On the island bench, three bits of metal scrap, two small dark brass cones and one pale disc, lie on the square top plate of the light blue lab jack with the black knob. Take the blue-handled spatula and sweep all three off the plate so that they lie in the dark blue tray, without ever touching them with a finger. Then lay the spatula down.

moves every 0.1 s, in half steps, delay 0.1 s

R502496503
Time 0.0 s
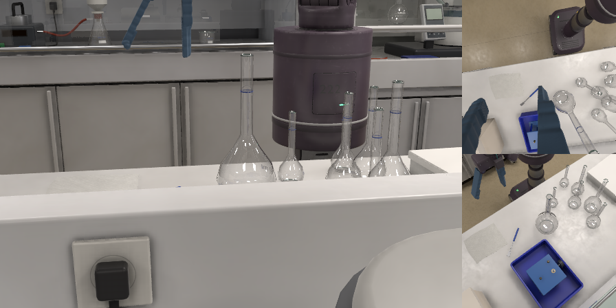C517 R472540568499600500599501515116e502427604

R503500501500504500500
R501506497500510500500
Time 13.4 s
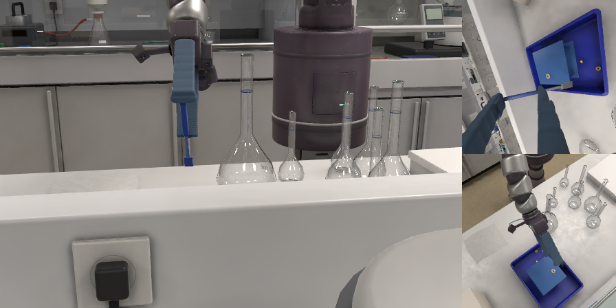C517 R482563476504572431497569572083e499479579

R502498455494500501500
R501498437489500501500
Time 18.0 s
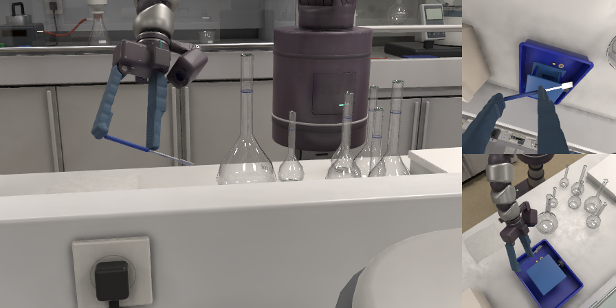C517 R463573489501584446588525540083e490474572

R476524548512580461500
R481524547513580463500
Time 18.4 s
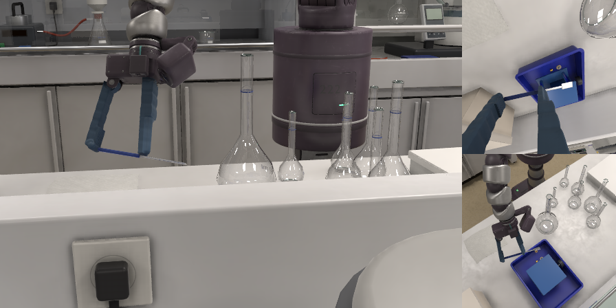C517 R457578498497589455598494483083e489474572

R490526547511584471500
R491524549510584474500
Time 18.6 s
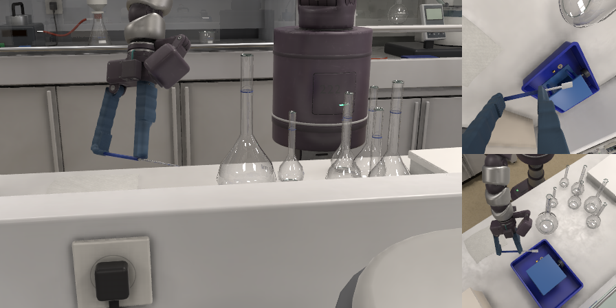C517 R455581502496592460587483454083e489475571

R494524547510584474500
R496524546510586476500
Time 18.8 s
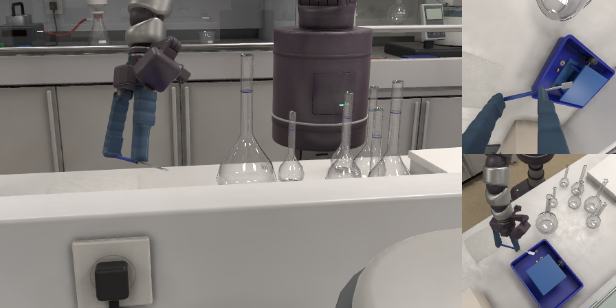C517 R454584507494593465566477428083e490476571

R498524545509586479500
R500524546510586481500
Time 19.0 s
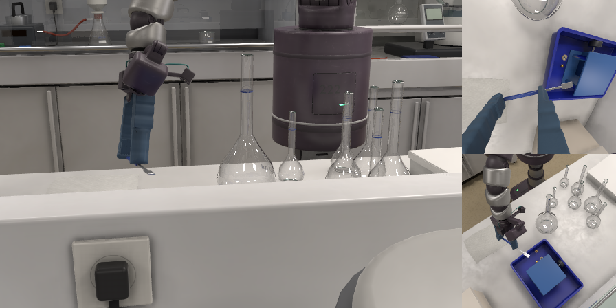C517 R454587512493595470537475411083e490477571

R501524547508586482500
R503524546506586485500
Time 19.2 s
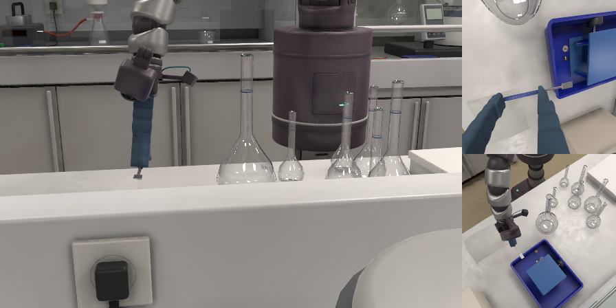C517 R453591517492597476505476403083e491478571

R507526542506582490500
R508530535507574492500
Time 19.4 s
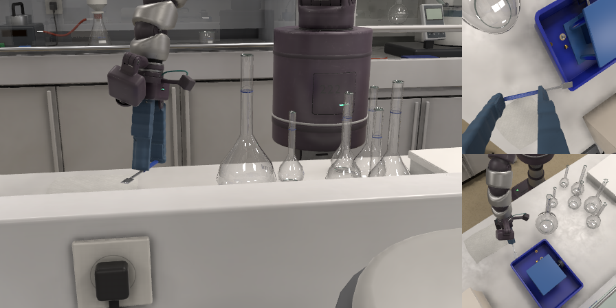C517 R454594522491598480472478406083e492479571

R507540521506558494500
R508546509503540498500e507542480
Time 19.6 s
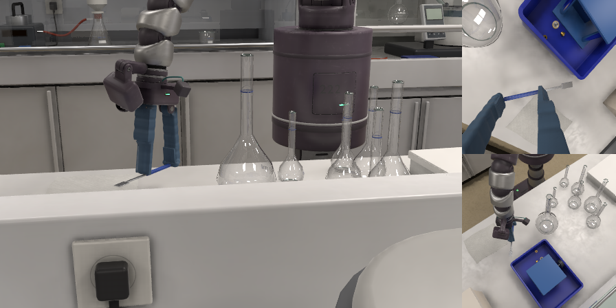C517 R455598526490598485446482418083e493482570

R509544504503522501500
R506534503500508500500
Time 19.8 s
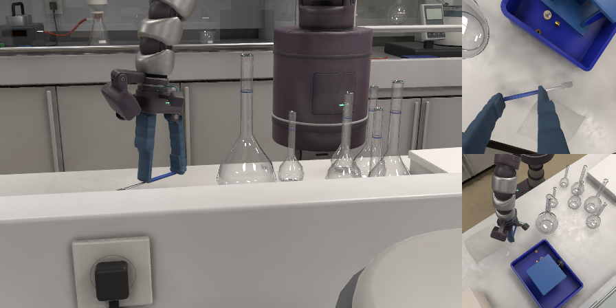C517 R455603526489599489433484427083e494486567

R504520503
R503514501
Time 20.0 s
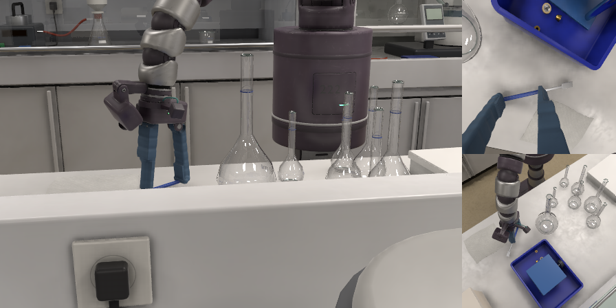C517 R456607526489599490431485430083e494490566

R503506501
hold
